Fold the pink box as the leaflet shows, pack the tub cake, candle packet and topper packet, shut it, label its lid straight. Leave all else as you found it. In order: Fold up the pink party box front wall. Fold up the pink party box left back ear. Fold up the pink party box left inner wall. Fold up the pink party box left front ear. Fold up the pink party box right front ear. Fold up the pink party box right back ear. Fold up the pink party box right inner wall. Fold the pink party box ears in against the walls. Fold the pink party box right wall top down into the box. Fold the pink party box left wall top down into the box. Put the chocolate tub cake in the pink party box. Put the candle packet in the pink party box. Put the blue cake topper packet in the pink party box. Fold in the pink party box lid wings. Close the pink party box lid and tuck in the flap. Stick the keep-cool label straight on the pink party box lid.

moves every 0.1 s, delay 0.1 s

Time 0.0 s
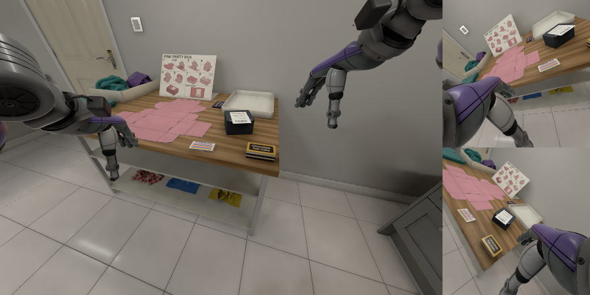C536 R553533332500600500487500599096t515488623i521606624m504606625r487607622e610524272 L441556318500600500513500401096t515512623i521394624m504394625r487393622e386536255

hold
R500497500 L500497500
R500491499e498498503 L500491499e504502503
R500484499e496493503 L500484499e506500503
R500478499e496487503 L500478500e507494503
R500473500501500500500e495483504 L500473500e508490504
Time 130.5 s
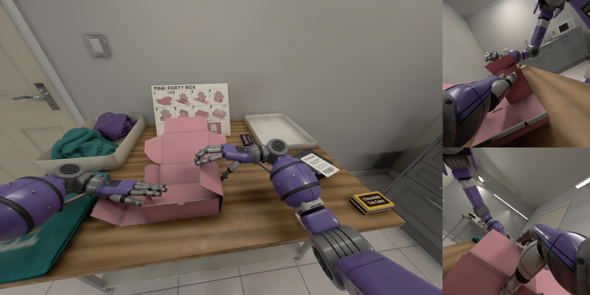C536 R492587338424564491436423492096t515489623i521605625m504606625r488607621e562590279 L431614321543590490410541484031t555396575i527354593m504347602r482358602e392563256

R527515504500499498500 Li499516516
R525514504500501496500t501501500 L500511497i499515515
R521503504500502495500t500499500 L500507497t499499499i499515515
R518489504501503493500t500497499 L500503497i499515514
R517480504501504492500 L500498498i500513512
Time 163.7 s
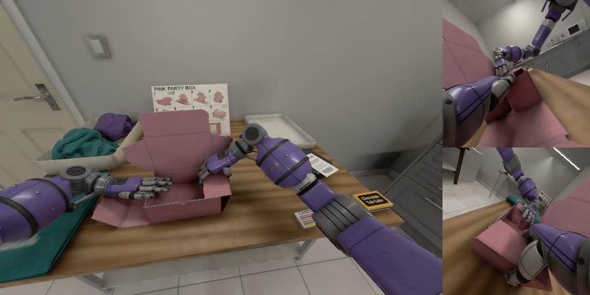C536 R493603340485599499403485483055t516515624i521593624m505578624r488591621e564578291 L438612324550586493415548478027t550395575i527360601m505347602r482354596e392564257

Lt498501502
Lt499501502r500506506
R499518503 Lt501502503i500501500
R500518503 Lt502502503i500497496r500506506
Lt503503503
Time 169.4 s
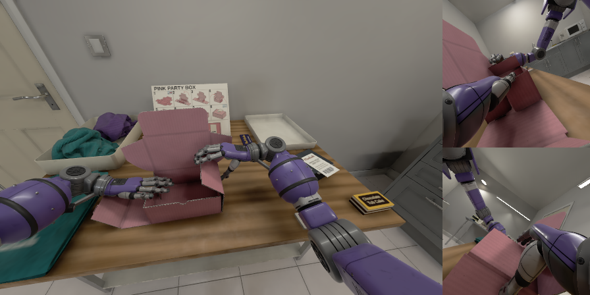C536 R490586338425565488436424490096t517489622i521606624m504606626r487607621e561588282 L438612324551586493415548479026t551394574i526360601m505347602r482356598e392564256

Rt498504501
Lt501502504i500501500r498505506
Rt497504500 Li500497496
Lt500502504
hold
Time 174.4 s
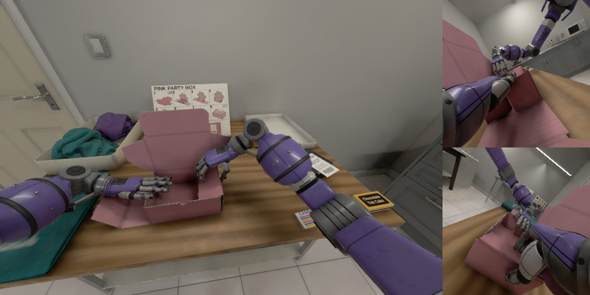C536 R491597339479598497404479484050t515515625i521579626m504581625r488585621e563578290 L438612324550586493415548479027t552395574i526360601m505347602r483353595e392564256

Rt501506499m500497500 Lr498508509
Rt501507499i500495500r500499500 Lt500502503
R498503502500500498500t501506500i500496500 Lt500502503i500501500
R497505502501500495500r500499500 Lt499502503i501497496
R497506502501499495500
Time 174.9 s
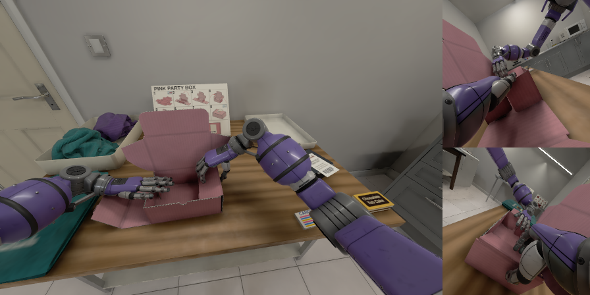C536 R491598339483598498403483484045t516516624i521575625m504578625r488584621e562577291 L438612324550586493415548479027t552395574i526361602m505347602r482354596e392564256

R497507502500499495500t500509499i499495500m500497500r500499500 Lt499501503
R498508502500500495500t500510499i500494500r500499500 Lt500501503
R499508502501500496500t500511498i500494499m500496499r500498500
R500508502t500513498i500494499m500496499 Li500501500
R501508502500500499500t500513498i499493499r500498500 Lt498501502i500497496r499508508
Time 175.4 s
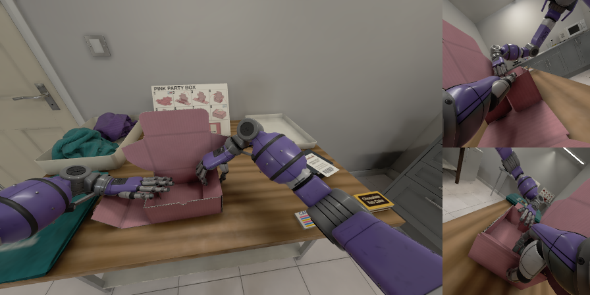C536 R491601339490600499402490483036t516521624i521571625m504574625r488582621e561576292 L438612324551586493415548479027t552395575i527359600m505347602r482354596e392564256

R501508502500501499500t500512498i499493499m500497500r500498500
R500508502t500512498i500492498m500497500r500498500 Lr499508508
R501508502t501512498i500491498m500496500r500498500 Lt497501503
R501508502499500501500t501513497i500490498r500498500 Li500501500r499507507
R501509502t501513497i499489498m500496499r500497500 Li500497497
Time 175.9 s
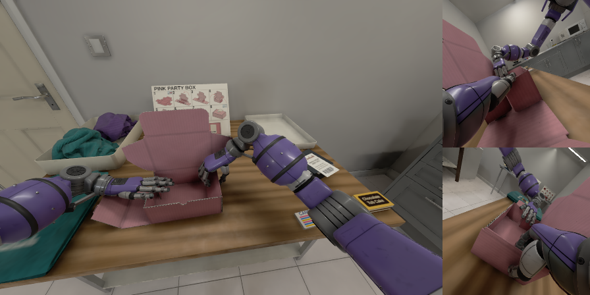C536 R493603340491600499402491484025t516528623i521567625m504569624r488579621e562577292 L438612324550586493415548478027t551395574i526359600m505347602r482357599e392564256

R502510501500500501500t501514497i499488498m500496499 Lt497501503
R502510501t501514496i499488497m500495499r500497500 Lr499506507
R502511502t501515496i499487496r500497500 Li500500499
R502511502499500500500t502516496i499486496m500495499r500497500 Li500500499r500505506
R502511502i500486496m500495499r500497499 Li500500499r500505506
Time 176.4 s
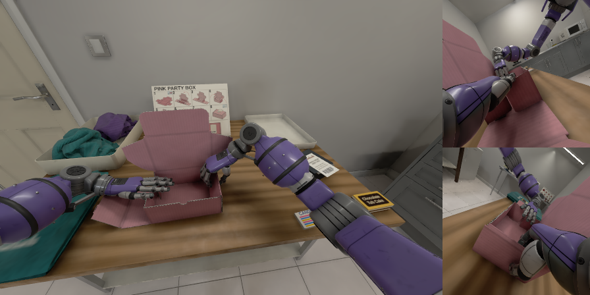C536 R494604340489599499402489484019t515532622i521565625m504566624r488575622e563577291 L438612324550586493415548478027t550395574i526359600m505347602r482356598e392564257

R502511502t502516496i500485496m500494499r500497499 Li501497496
R502511502
R502511502t502516495i499484495m500494498r500498500 Lr500506507
R502511502t502518494i499482494m500492497r500498500
Li500497496
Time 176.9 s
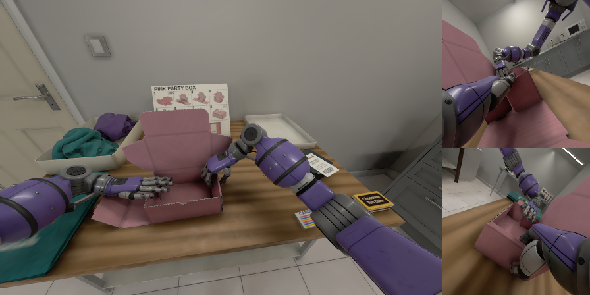C536 R495605340489599499402489484014t516535622i522563625m504564624r488571621e563578291 L438612324551586493415548478027t550395574i527360601m505347602r482354596e392564257

Rt502518493i498481493m500492497r500498500
hold
Rt502519493i499480493m501492497r500497500 Lr499507508
Rt503520492i500480492m501491496
hold
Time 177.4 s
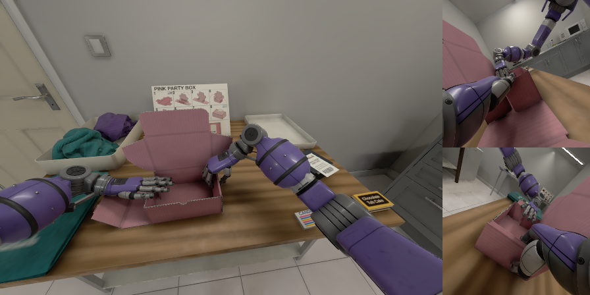C536 R495605340489599499402489484011t515536622i521562625m504563624r488568621e563578290 L438612324551586493415548478027t550395574i526360601m505347602r482354596e392564257

Rt503521491i498479491r500497500
Rt502522491m500491496 Lr500508508
R500508501
R500506502t504523490i501477491m500490496r500497499 Lr500508508
R500505503t505524489i502477490
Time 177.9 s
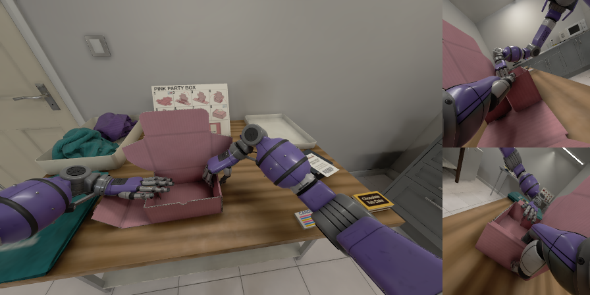C536 R495605340489599499402489483010t514537621i518562624m504562623r488564621e563578290 L438612324550586493415548478027t550395574i526359601m505347602r482357599e392564257

R500504503t505525489i503476490r500497500 Lr500505506
R500503503t505527488m501489495
R501501502
Rt502529486i494476489r500496499
hold
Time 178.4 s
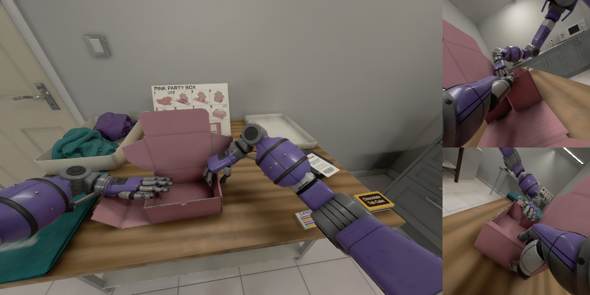C536 R495605340489599499402489484009t517537622i527560625m504561623r488562621e563577290 L438612324551586493415548479027t551395574i526359601m505347602r483355597e392564256

Li500501500
Rt504531485i499472487m501486494r500496499 Li500497496r499506507
hold
hold
Rr501495498 Lr498508508
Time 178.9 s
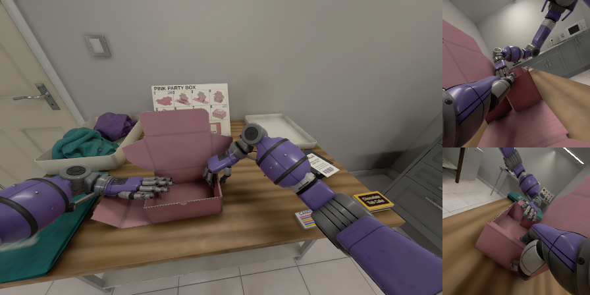C536 R495605340489599499402489483008t515537622i521560625m503561624r487561621e564577290 L438612324551586493415548479027t550395574i526359601m505347602r483354596e392564256

hold
Lr498507508
R500503502500500498500 Li500501500r499507507
R500505502500500497500 Li501497496r499506507
R500507502501500496500
R500508502501501495500
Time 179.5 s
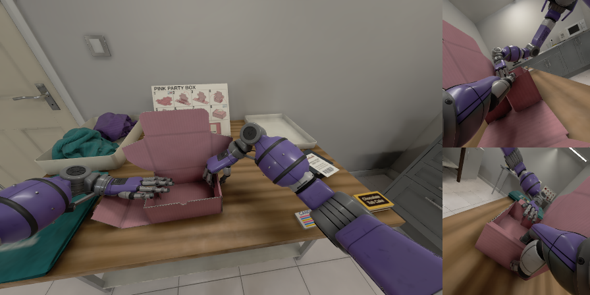C536 R495605340492600499402492483008t515537622i521559625m503560624r488560620e563577291 L438612324550586493415548479026t550395574i526360602m505347602r482355598e392564256

R500510502501501495500
R500511502500500495500 Lt498500502i500497496
R500512502500500496500 L500513498i500501500
Rt505535480i499477489m501491497r500498500 L500510498i500497496
L500504498t500502502r500507508
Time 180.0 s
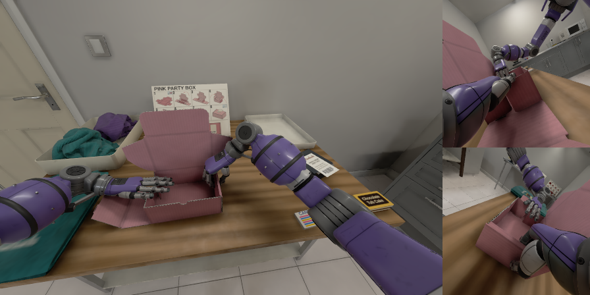C536 R495605340499600501401499483006t515537622i521558624m503558623r488559620e562576292 L438612324550586493415548478026t550395575i526361602m505347602r481355597e392563256

L500496498t501502502
L501485498498499502500t501501501r501506506
Rr500497499 L501474499499497502500t504500499i500501500r501502502
L501469497501492503500t504500498i500497496r501498498
L502471493503486504500t503500498r501495494e476478468
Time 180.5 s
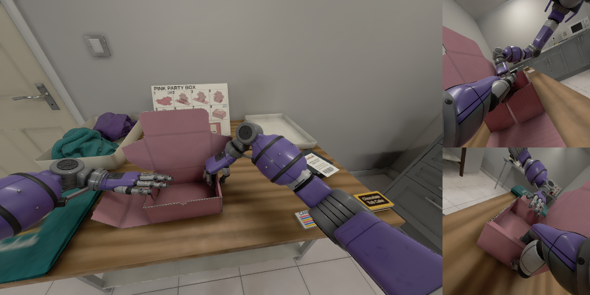C536 R495605340499600501401499483003t516540621i521557624m503558623r488558620e562576292 L438602322547588495414544473027t554396575i526361602m505347602r482361604e386558250

L503471490505483504500r500495494
L504471490505483503500
L505470490505482504500t501500500i500501500r500498498
L505471490505482504500i501498497
L504471490505483504500i501497496
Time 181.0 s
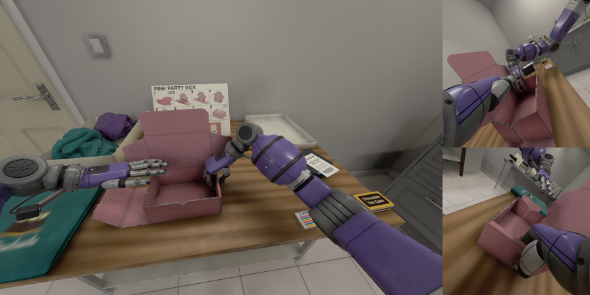C536 R495606340499600501401499483003t515540621i521557624m503558623r488558620e562576292 L440587318538591515423540451028t556396574i526361602m505347602r482355598e377548235

L504473491504484503500
L503481495503489502500t501500500
L502493499
L500500501t499500500i500497496
L500501501500500499500t497499500
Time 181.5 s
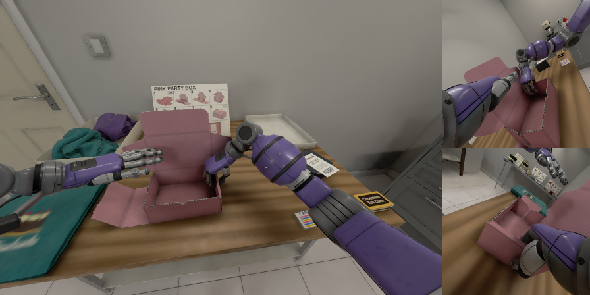C536 R495606340499600501401499483003t515540621i521557624m503558623r488558620e562576292 L442577315530592527432540439029t557397574i527360601m505347602r482355598e374539224

L499501501
Lt499499500
Lt502501500
Lt502502501i498503503m499504504
Lt502512509i492529521m499530520r500515513
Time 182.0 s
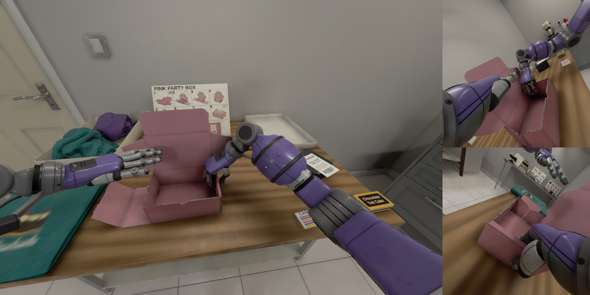C536 R495606340499600501401499483003t515540621i521557624m503558623r488558620e562576292 L441577314530591527432541439029t557397574i526360601m505347602r482355598e374539224

Lt494524513i491563527m499582516r503561522
Lt482536511i494576516m502599476r506595494
Lt466540499i499559502m503570454r507581454
Lt466542497i500527497r499539452
Lt467544494i500511498m501503487r500506474
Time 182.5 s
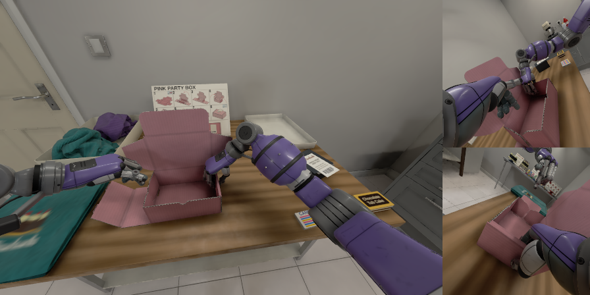C536 R495606340499600501401499483003t515540621i521557624m503558623r488558620e562576292 L441577314530591527432541439000t554412588i516441627m506455584r488458582e374539224

Lt471543491i499506499m500501494r501500492
Rt505530484 L500501502t474541491i499506498m500500495r501500496
Rt503524489i499483493m501495498r500499500 L510502503498495501500t475540491i498505499m500500497
Rt502517494i499487495m501497499 L523503504497490502500t476541490i498505499
Rt501509497i500492497m501500500r500501501 L530503504497487502500t475543489i497505499
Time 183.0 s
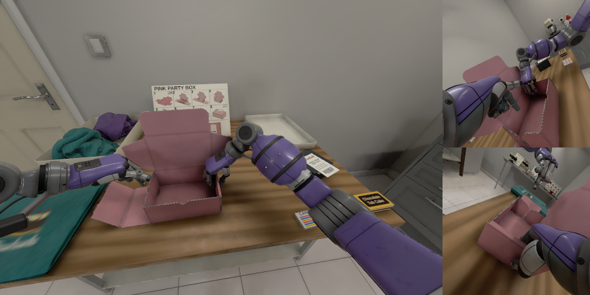C536 R495606340499600501401499483003t515539621i521557624m504558623r488558620e562576292 L445578315528592527435539435000t550413592i515440627m506457574r490460566e374540225

Rt501506499i500494498 L533502504498485501500t489544484i497504499
Rt501504500i500495499m500501501 L534501505498484501500t490532498i498503499e510512533
Rt501503500i500497500m500501501 L536501506497483502500t496508499e514516542
Rt500503499 L539501507497481502500t498504498i499505498e522521552
Rt500505499i500495499m500499500e503498500 L540501507498481502500t498502498i499504499e531523557
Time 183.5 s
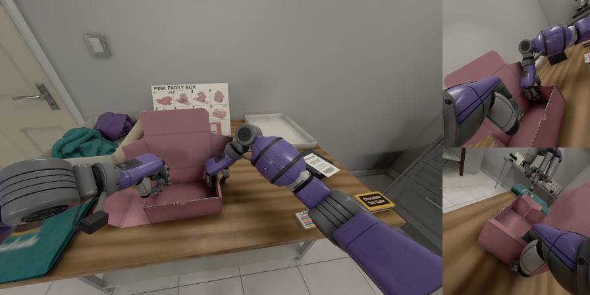C536 R495607340500600501401500483007t516537623i521558625m504559624r488559621e562576291 L463579317517594528455533417000t526454581i516448626m506457574r490460566e379545240

Rt500504499 L540501506498481502500i499502499e540521559
L543506507498482502500t498500500i499500500e550521559
Rt500503499 L545512510499485501500t497500500e556521552
Ri499496499 L547515511499487501500e559520544
L544518510499489501500e556518533
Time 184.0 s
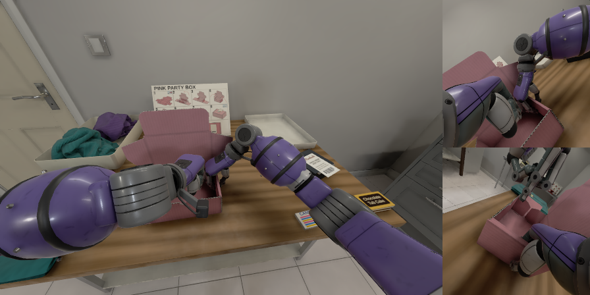C536 R495607340500600501401500483007t515537623i521558625m504559624r488559621e563576291 L489583322505596529485529406000t522456580i517451625m506457574r490460566e408559275

L528520506500493500500e535514516
Rm500500501 L510520502t499500500i500501500
L500517501
Rt501503499 L498514500
Rt501504499m500499499 L498514499
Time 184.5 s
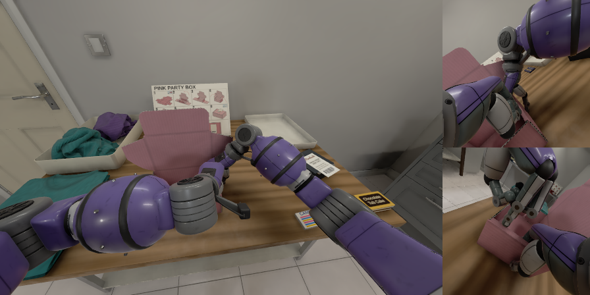C536 R495607340500600501401500483007t515537623i520558625m504559625r488559621e563576292 L496590324504595530491530405000t521456580i517453624m506457574r490460566e417564278

L498518500
L497518500
L498518500497500502500
L498518500i500499500
hold
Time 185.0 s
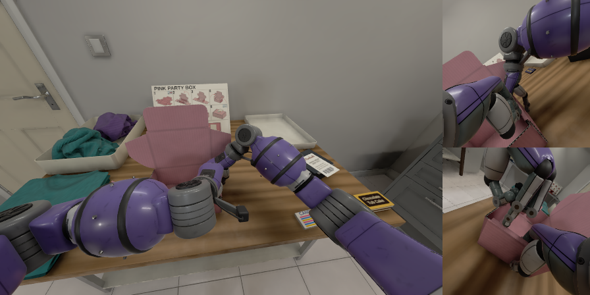C536 R495608340500600501401500483006t515537623i520558626m504559625r488559621e563576292 L496590324504595532491532406000t521456580i517453624m506457574r490460566e416565278

Li500499500
L497518500i499497501
L496519500i499496501
hold
R500501501i500495498m500500501 L496519501i500497501
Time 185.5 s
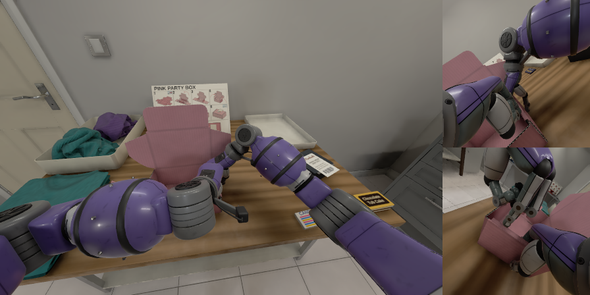C536 R495608340500600501401500483006t515537623i520558626m504559625r488559621e563576292 L495590324505595532491532406000t521456580i517451624m506457574r490460566e416565278

Li499495502
Rm500499499 Li500501500
L496519501i500499500
Li500501499
Li500499500
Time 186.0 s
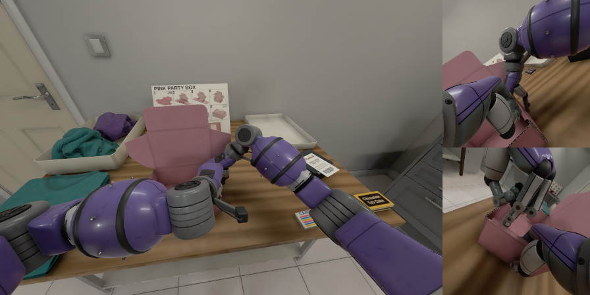C536 R495608340500600501401500483006t515537623i520558625m504559624r488559621e563576292 L495590324505595532491533406000t521456580i517452624m506457574r490460566e416565278

Li500501500
Rt502507498i500493498m500499500 Li499496501
Rt503519493i500486495m500496499r500498500 Li500503499
Rt505531485i499479491m500491497r500497499 Li500500499
Rt506535480i499476488m500490496r501496498 Li500499500
Ri497475488m501490496r501495498 Li501506498
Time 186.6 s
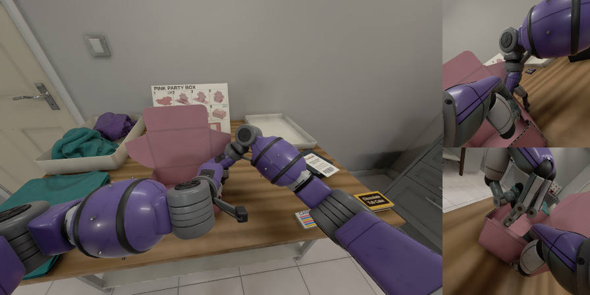C536 R495608340500600501401500483003t516539623i523557625m504558625r487558621e563576292 L495590324505595532491533406000t521456580i517452624m506457574r490460566e416565277

Rt506535480i497474488r500496499 Li501508498
Rr500497499 Li501509497
Ri499474487r500496499 Li501507497
Li502508496
Li502509496
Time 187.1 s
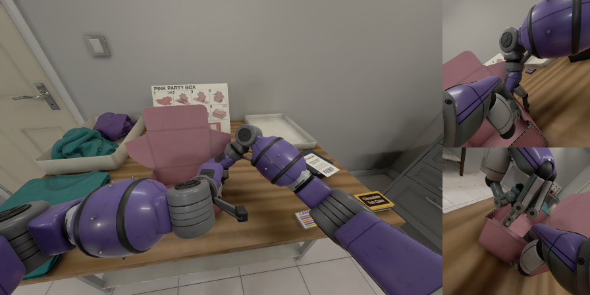C536 R495608340500600501401500483003t515539623i520557626m505558625r487558621e563576292 L495590324505595532491533406000t521456580i517454624m506457574r490460566e416565277

R499502501500500498500 Li501508496
R499504500500500497500 Li501509496
R499505500500500496500 Li502512495
R499506501500500495500
R499507501501500495500
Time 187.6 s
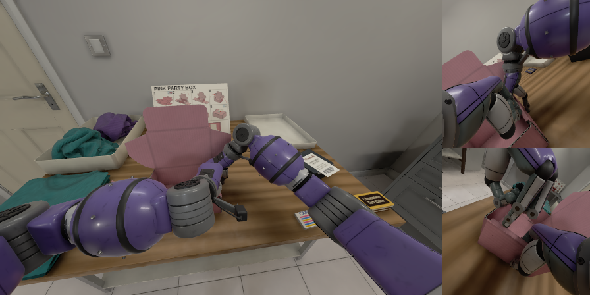C536 R495608340504600501402504483003t515539623i521557626m505557625r487557621e562575292 L495590324505595532491533406000t521456580i517455624m506457574r490460566e416565277

R500508500501501495500t506536478m500492496 Li502510495
R500509500500501495500 Li502511495
R500510501500500496500 Li502510495
R500510501500500497500 Li501509496
Rt505535481i499477489m500490496r501496499
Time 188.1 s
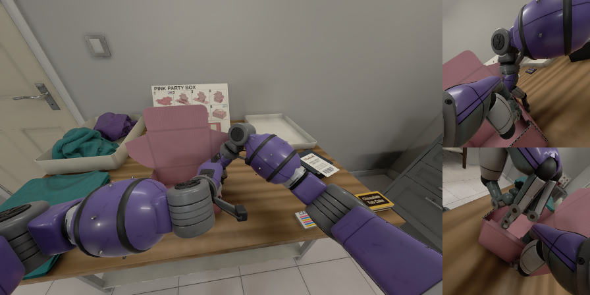C536 R495608340510599503402510484003t515538623i521556625m505557624r488557621e560574294 L495590324505595532491533406000t521456580i518454624m506457574r490460566e416565278

R501510501499500498500 Li502510495
Li502509496
R501510501
Li502511495
Li500510495
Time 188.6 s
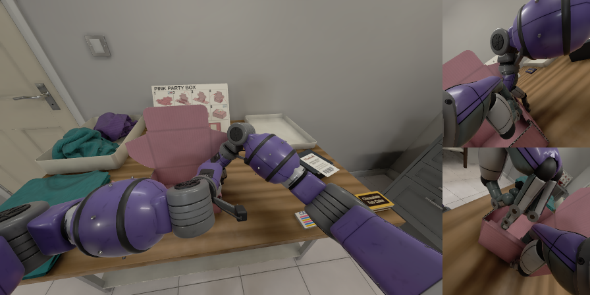C536 R495608340511599503402511483003t515538623i520556625m504556624r488556621e560574294 L495590324504595532491533406000t521456580i519454624m506457574r490460566e416565278

hold
Rt505533483i499478490m501491496 Li502510495
Rt504526488i500482492m501494497r500498499 Li502512495
Rt502519493i499487495m500496498r500499500 L497520498
R502509500t501515495i497489496m500497499 L497521498i502511495
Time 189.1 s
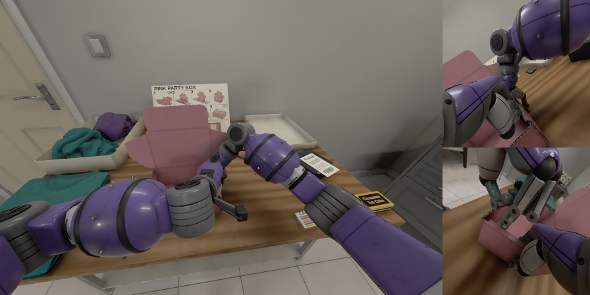C536 R495608340511599503402511484004t516537623i524556625m505556624r488556621e560574294 L495590324504595532491533406000t521456580i519455624m506457574r490460566e416565278

Rt500512496i497491497m500499500r499500500 L499521498i501510495
Rt501510497i499493498 L498521498i501507496
R501508501t501509498 L498522498i501506497
Rt501508498i500494498m500499500r501500500 Li502509496
Rt501507498i500495498 Li501509496
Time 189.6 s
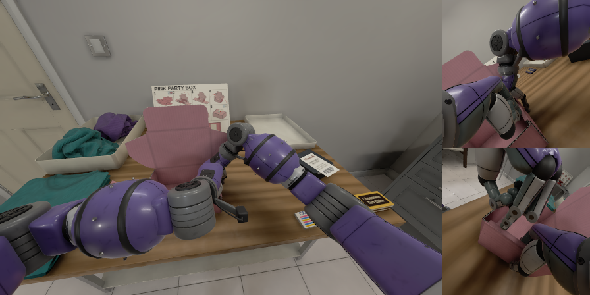C536 R495608340512599503402512484005t515536624i521556626m504557624r487557621e560574294 L495590324505594533491533406000t521456580i518454624m506457574r490460566e416566278

L498523498i501509496
Rt501507498m499500500r500501500
Rt501506498
Ri499495499
Ri499496499m501500500
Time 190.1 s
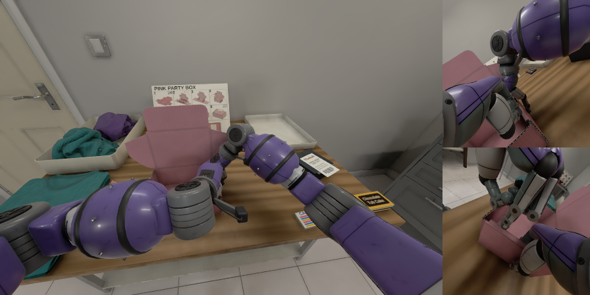C536 R495609340512599502402512484006t515536624i521556626m503557625r488558621e560574294 L495590324505594533492533406000t521456580i518454624m506457574r490460566e416566278

hold
L499522498
L499517498i501509495
L499511498i501510495
L498505499
L498499498498500501500i501509496e499495502
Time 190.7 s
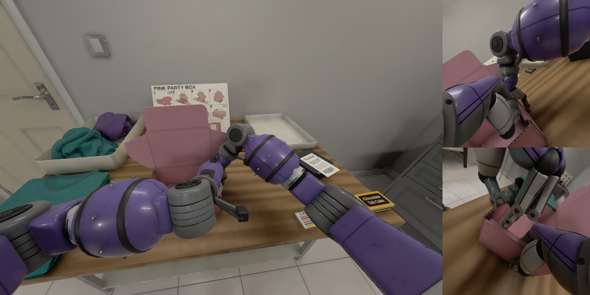C536 R495609340512599502402512484006t515536623i520557626m505558625r488558621e560574293 L495590323504595531491531405000t521456580i517453624m506457574r490460566e416565277

L499494495502500501500i502510496
L502489494507500500500i499497502
L503489493508501499500i498492504
L502490493508501499500i499495502
L501494496505500500500i500498501
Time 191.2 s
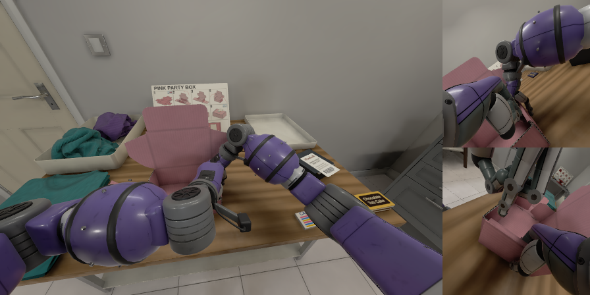C536 R495609340512599502402512484006t515536623i520557626m505558625r488558621e560574293 L496586321504592539491539409000t521456580i518455623m506457574r490460566e416564278

L501498499i500498501
hold
Li499498501
Lt501492505i501494502
Lt502485509i502492502
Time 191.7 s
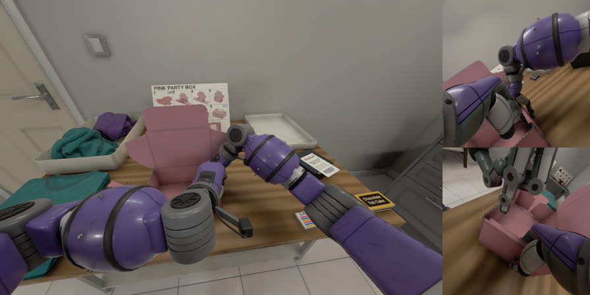C536 R495609340512599502402512484006t515536623i520557626m505558625r488558621e560574293 L496584320504591542491542410000t521456581i517453624m506457574r490460566e417564278

Lt501485508i503492502
Lt498504517i503492501
Lt495522521i502494500
Lt495525521i501498499
Lt495524516i500501499
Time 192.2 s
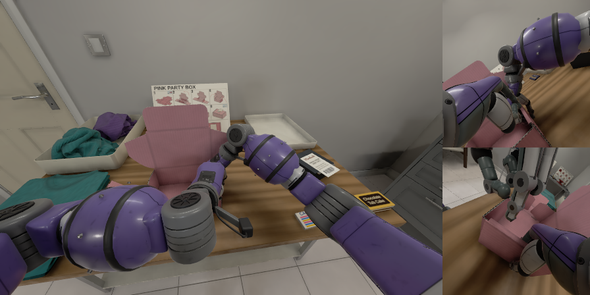C536 R495609340512599502402512484006t515536623i520557626m505558625r488558621e560574293 L496584320504591542491542410001t518462608i521437627m506457574r490460566e417564278

Lt496520512i500503498
Lt497515508
Lt498511506
Lt499508504
Lt499507503
hold
L500502500
